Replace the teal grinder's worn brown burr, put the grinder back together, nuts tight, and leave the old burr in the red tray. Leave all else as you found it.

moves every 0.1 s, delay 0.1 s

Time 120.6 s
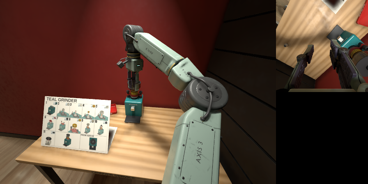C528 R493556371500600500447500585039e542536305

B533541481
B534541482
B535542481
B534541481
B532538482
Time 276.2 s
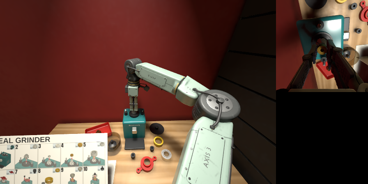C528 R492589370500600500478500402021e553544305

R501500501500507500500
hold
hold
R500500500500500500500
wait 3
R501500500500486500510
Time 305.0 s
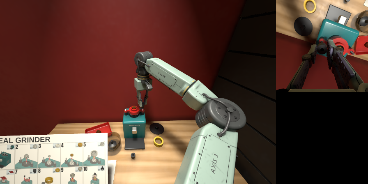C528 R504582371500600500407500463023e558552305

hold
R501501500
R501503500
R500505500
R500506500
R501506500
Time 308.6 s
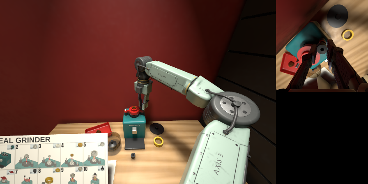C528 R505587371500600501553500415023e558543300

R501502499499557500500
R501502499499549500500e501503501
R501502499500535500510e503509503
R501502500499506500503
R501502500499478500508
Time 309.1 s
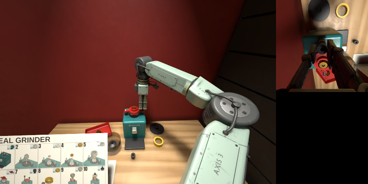C528 R505587371500600500499500400026e559546301

R499500500500457500500
R499500499500446500500
R500499500500441500500
R500500500500442500500
R500500500500442500500
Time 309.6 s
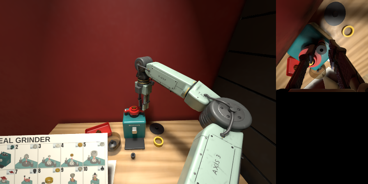C528 R505587370500600500587500451032e560552303

R500500500500441500500e500503502
R500500500500441500500
R500500500500441500500e500503501
R500500500500441500500e499497499
R500499500500441500500
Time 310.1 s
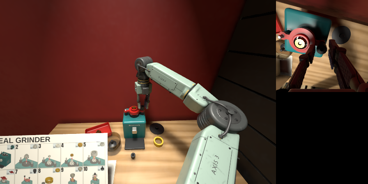C528 R505587371500600500588500548032e560553304

R500500500500442500500e500498499
R500501500500441500500e500498499
R501500500500441500500
R500499500500441500500e500499500
R500500500500442500500
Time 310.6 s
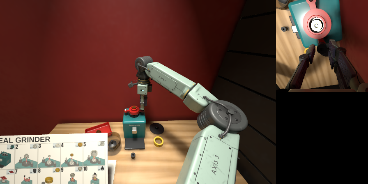C529 R505587371500600500487500599032e560553304

R500499499500440500500e500500500
R500501500500441500500e499496499
R500500501500440500500
R500500500500440500500e500501501
R500500500500443500495e500497499
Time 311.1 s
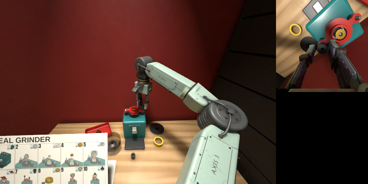C528 R505587371500600500406500533032e560554304

R500499500500451500500
R500500500500462500500
R500501500500479500500
hold
R500499500500499500500
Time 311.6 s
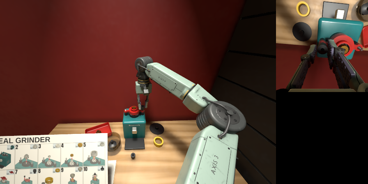C528 R505587371500600500401500487027e560555305

hold
hold
hold
R500500500500515500490
R500500500500531500500
R500500500500545499500
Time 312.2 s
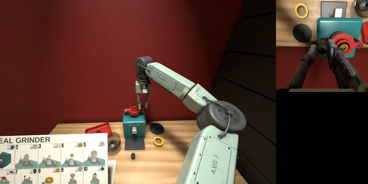C528 R505587371500600500400500509024e560553304

R500500500500554499500
R501500500500558500500
R501500500501559500492e499483491
R501500500500559499500
R501500500500558500500
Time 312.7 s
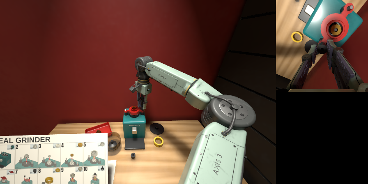C528 R505587371500600500459500591023e559546301

R501500500500560500500e499495498
R501500500500560499500
R501500500500559499500e500502501
R501500500500559499500
R501500500500558500500e500501501
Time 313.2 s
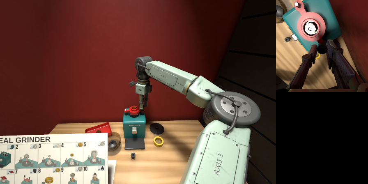C528 R505587370500600500563500578023e558543300

R501500500500560500500e500500500
R501500500500560500500e500503502
R501500500500560500500e500500501
R501500500500560500500e500502502
R502500500500558500500e500500500
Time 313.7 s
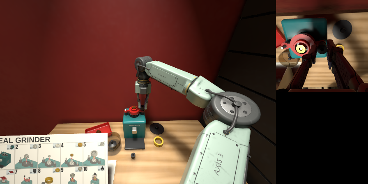C528 R505587371500600500594500467023e559544300

R502500500500558500500e500499500
R501500500500559500500e500500500
R501500500500560500500e500501501
R501500500500558500500e500502501
R501500500500549500500
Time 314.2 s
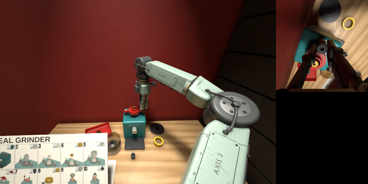C528 R505587371500600500516500401023e558544300

R501500500500536500510
R501500499500507500503
R501500499500478500507
R500500500500457500500
R499500500500445500500
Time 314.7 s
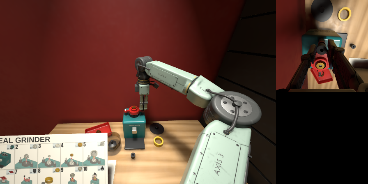C528 R505587370500600500529500404030e559545300

R500500500500442500500
R500500500500442500500e502517508
R500500500500441500500
R499500501500441500500
R499500500500442500500e499502502
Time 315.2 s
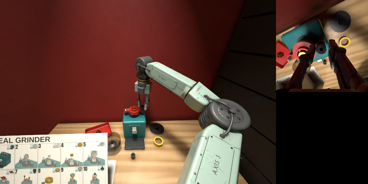C528 R505587371500600500600500493032e560553304

R500500500500442499500
R501500500500441499500
R500500500500441500500e500498499
R500500500500441500500
R500499499500441500500e500499500
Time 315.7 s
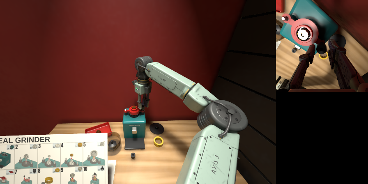C528 R505587371500600500551500586032e560553304

R500501500499441500500e500496498
R500500500500441500500
R500500500500440500500e500502501
R500500500500442500500e500498499
R500500500500442500500
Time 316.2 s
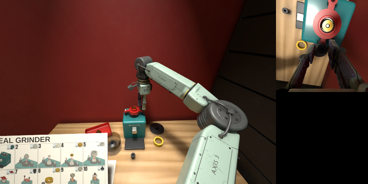C528 R505587371500600500454500589032e560553304

R500500500500442500500e500498499
R500500500500440500500
R501499500500442500495e500503502
R500500500500451500500e500500500
R500500501500464500485e499492497
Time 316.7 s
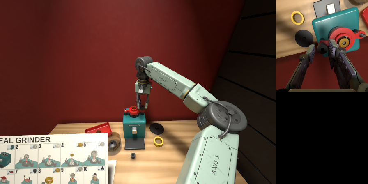C528 R505587371500600500400500506028e560554304

R500500500500493500500
R500500500500522500500
R500500500500543499500
R500500500500554500492
R501500500500559500500
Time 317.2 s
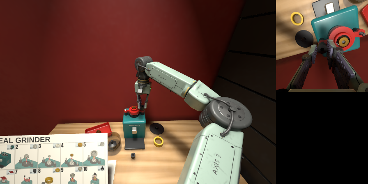C528 R505587371500600500418500557023e559549302

R500500500500559500500
R500500500500559500500
R500500500500558500500e499494497
R501500500500559500500e500501501
R501500500500559500500e500502501
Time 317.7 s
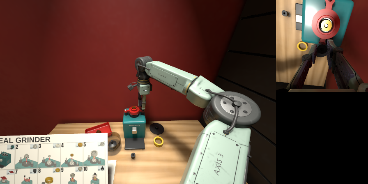C528 R505587370500600500514500599023e559544300

R501500500500559500500
R501500501500558500500e500500501
R501500501500559500500e500501502
R501500501500559500500e500503502
R501500501500559500500
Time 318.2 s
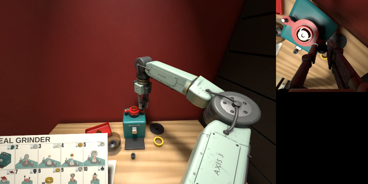C528 R505587371500600500595500532023e559544300

R501500500500559500500e500501501
R501500500500559500500
R502500500500559500500e501503501
R502500500500559500500
R502500500500558500500e501503501
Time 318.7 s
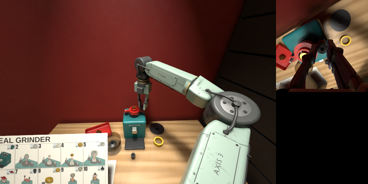C528 R505587370500600500579500438023e558543300

R501500500500559500500e501502501
R501500500500558500500e500500500
R501500500500549500500e501502500
R502500500500538500500
R502500499500521500500
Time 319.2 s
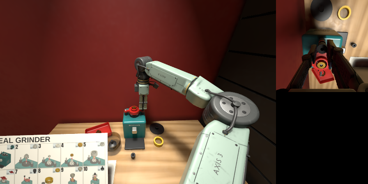C528 R505587371500600500495500400023e558544300

hold
hold
R501500499500500500500
hold
hold
R500500500500500500500
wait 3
R501500500500484500510
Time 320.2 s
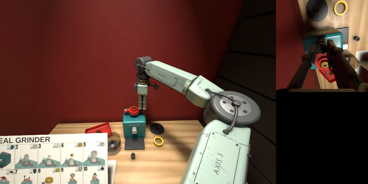C528 R504587371500600500488500401023e558543300

R501500499500468500509
R501500499500455500500
R500499500500447500500
R500500500500441500500
R500500501500440500500
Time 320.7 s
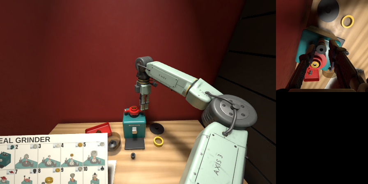C528 R505587371500600500558500418032e560549302

R499500500500441500500
R499500500500441500500
R500500500500441500500e500502501
R501500500500441500500
R500500500501441500500e501502500
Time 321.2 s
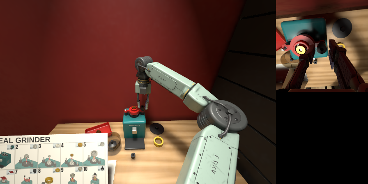C528 R505587371500600500596500527032e560553304

R500501500500442500500e500498499
R500500500500441500500
R500499500500441500500e499496499
R500500500500440500500
R500500499500441500500
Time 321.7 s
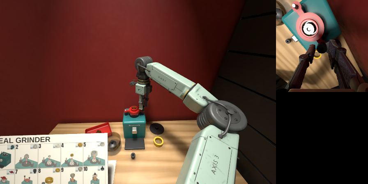C528 R505587371500600500519500598032e560553304

R500500500500442500500e500498499
R500500501500441500500
R500499500500440500500e500497499
R500501500500442500500e500496498
R500500500500442500500
